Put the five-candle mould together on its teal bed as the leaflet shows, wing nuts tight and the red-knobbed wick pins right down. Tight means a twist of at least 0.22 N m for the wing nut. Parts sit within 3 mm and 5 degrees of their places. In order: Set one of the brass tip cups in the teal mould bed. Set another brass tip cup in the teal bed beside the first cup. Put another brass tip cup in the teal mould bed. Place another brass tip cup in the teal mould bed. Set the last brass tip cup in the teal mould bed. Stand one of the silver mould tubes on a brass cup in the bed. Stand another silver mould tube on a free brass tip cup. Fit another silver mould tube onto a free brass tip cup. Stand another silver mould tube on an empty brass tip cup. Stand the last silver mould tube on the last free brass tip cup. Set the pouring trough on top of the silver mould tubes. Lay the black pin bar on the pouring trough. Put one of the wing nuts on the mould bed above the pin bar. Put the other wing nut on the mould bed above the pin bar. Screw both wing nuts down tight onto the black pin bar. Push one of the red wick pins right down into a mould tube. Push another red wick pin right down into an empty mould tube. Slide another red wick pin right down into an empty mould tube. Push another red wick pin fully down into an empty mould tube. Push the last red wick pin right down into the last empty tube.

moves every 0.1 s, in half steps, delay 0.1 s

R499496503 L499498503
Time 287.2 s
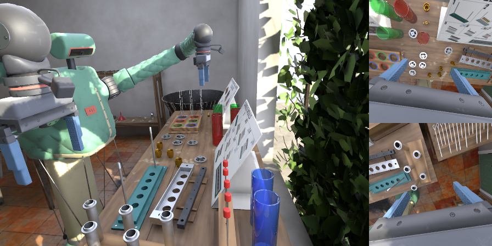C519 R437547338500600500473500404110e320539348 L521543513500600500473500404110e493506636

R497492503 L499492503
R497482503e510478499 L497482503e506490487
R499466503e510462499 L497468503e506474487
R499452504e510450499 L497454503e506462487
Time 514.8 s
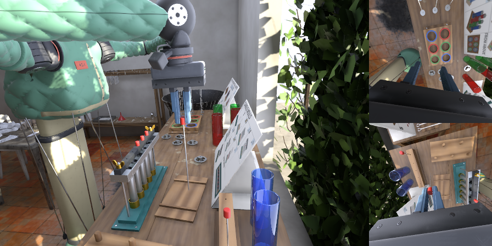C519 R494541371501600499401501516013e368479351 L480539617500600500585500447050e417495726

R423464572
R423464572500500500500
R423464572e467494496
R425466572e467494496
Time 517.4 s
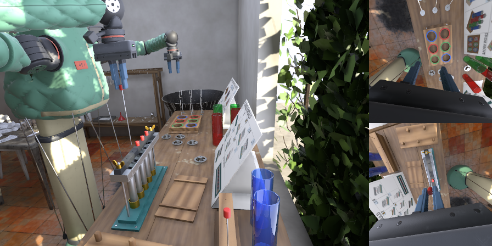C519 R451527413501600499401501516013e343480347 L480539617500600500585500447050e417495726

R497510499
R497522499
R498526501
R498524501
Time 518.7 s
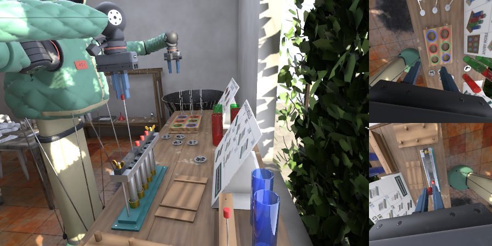C519 R451534413501600499401501516013e343482347 L480539617500600500585500447050e417495726

R498534501e511500501
R499556498
R497566499
R498574501
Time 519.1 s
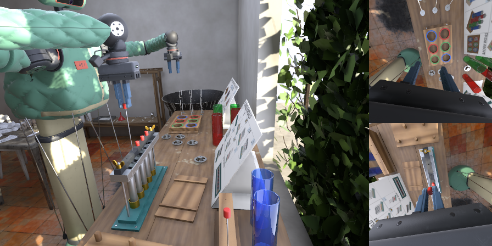C519 R451543413501600499401501516013e343483347 L480539617500600500585500447050e417495726

R498574501500500500500
R498572501e519510500
R498572501
R497572499
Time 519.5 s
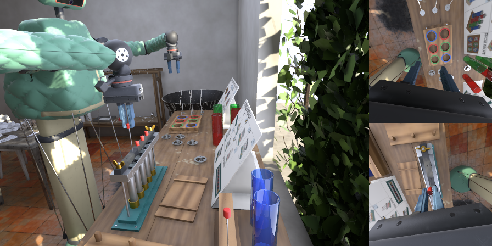C519 R451558413501600499401501516013e345487347 L480539617500600500585500447050e417495726

R497566499
R498552501
R498540501
R498530501
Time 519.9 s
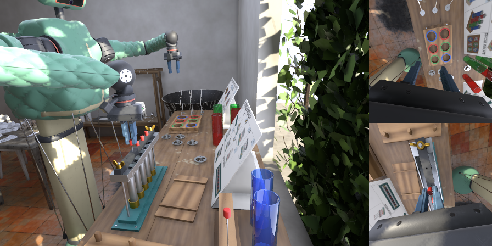C519 R451573413501600499401501516013e347490347 L480539617500600500585500447050e417495726

R498524501
R498518501
R498512501
hold
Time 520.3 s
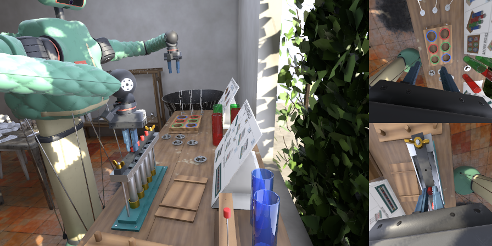C519 R451578413501600499401501516013e348492347 L480539617500600500585500447050e417495726

hold
R498500501500500500520
hold
hold
hold
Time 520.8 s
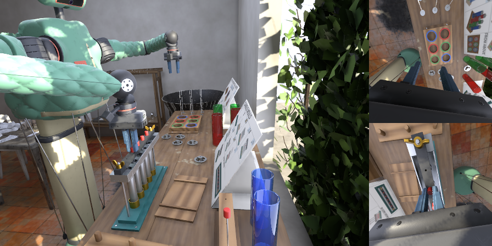C519 R451579413501600498401501516017e349492347 L480539617500600500585500447050e417495726

hold
R497496499
hold
hold
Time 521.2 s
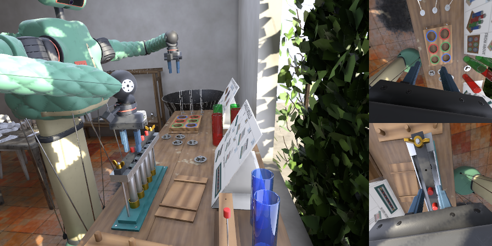C519 R451579413501600498401501516033e349492347 L480539617500600500585500447050e417495726

hold
R498478501e509488501
R501460496
R520450472
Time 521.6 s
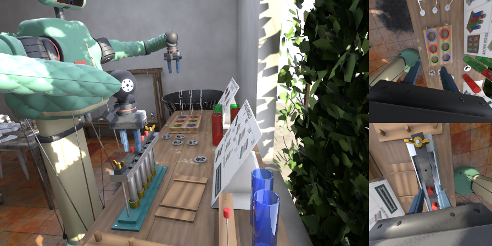C519 R451579413501600498401501516033e349491347 L480539617500600500585500447050e417495726

R539454447500500500508
R559468425
R567488416e537488504
R571496411e546488506
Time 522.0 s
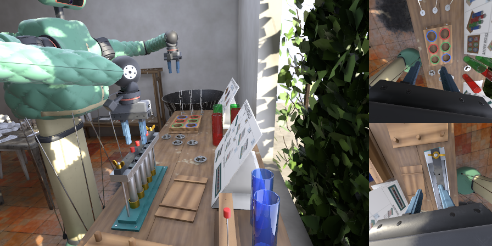C519 R459569403501600499401501516041e349489347 L480539617500600500585500447050e417495726

R571496411500500500500e546490506
R570498413
R569496411
R570494413
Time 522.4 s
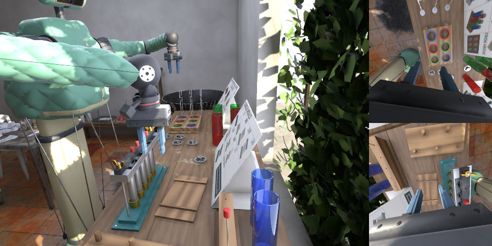C519 R473569387500600499401500516041e357487348 L480539617500600500585500447050e417495726

R571496411
R572496413500500500500e568494515
R571496411e573496518
R571496411499500498500e578498520
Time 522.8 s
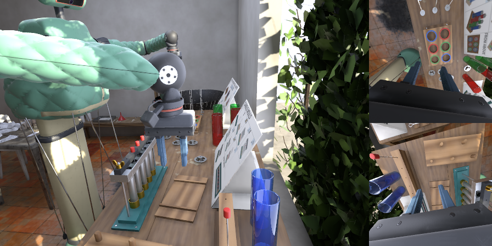C519 R491568365500600500401500516041e368487350 L480539617500600500585500447050e417495726

R572496413
R568498414
R562498422
R549502437
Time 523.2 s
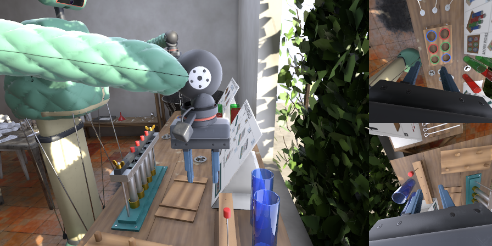C519 R507568346500600500401500516041e382487353 L480539617500600500585500447050e417496726

R535508454500500500500
R519510475
R508510491
hold
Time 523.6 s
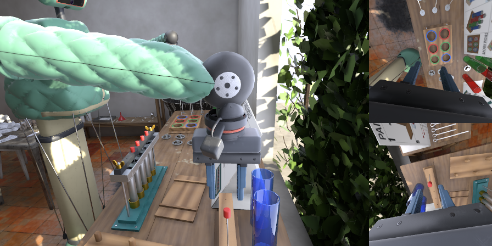C519 R515570336500600501401499516041e392489357 L480539617500600500585500447050e416496726

hold
hold
hold
hold
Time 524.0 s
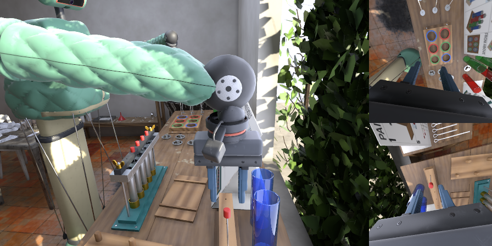C519 R515571336500600500401500516041e392490357 L480539617500600500585500447050e416496726

hold
hold
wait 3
R496496501
hold
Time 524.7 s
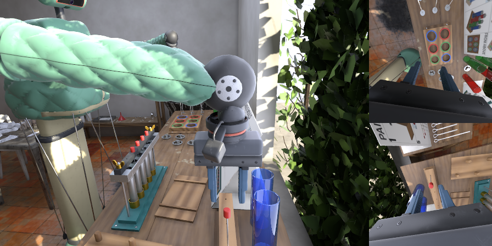C519 R515571336500600500401500516041e392490357 L480539617500600500585500447050e416496726

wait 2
R497510503
R496526506
R496536506
R497536503
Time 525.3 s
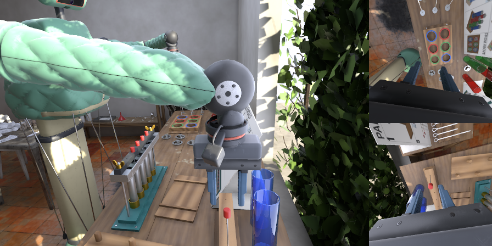C519 R515574336500600500401500516041e392491357 L480539617500600500585500447050e416496726

R498526501
R498512501
R496502501
hold
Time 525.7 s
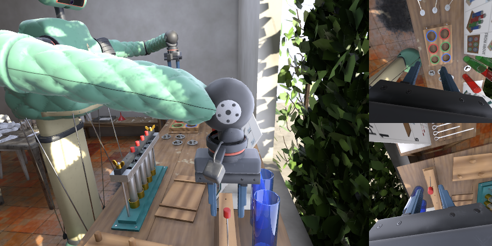C519 R515580336500600500401500516041e393493358 L480539617500600500585500447050e416496726

hold
R498498501500500500460
hold
hold
